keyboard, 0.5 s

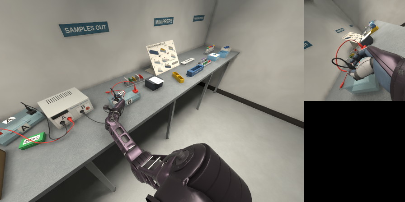R -235 441 553, -59 0 81, 81 -1 59, 20, tips 14 24 104, 21 56 105, 8 56 105, -9 35 48, -18 35 44. Base. Head -50 40. Camera 543, 0 65 76, 100 0 0

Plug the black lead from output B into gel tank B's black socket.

> d1 r8 w2 z2 index -1 0 1 middle -1 -1 0 ring 0 0 6 little 1 -1 5
